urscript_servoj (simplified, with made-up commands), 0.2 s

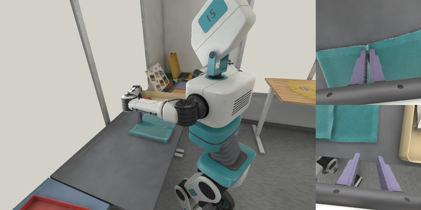R joints 95 52 -92 138 -100 77 60, 361 -127 132, 24 19 -95, 46 -89 -6, 41. L joints 85 21 -96 63 89 -84 68, 573 162 34, -3 5 -100, 44 -90 -5, 7. Torso joints 322. Base. Camera -271 631 676, 69 -54 -47, -64 -77 -6
right: servoj([1.6595, 0.9131, -1.6128, 2.4022, -1.7445, 1.3369, 1.0516])
right: rq_move(173)
left: servoj([1.4905, 0.3624, -1.6822, 1.0909, 1.5493, -1.4631, 1.1892])
left: rq_move(240)
set_torso([0.322])
set_base([0.000, 0.000, 0.0000])

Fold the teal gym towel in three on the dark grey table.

left: servoj([1.4899, 0.3699, -1.6814, 1.0972, 1.5488, -1.4631, 1.1886])
left: rq_move(255)
set_base([0.000, 0.000, -0.0001])
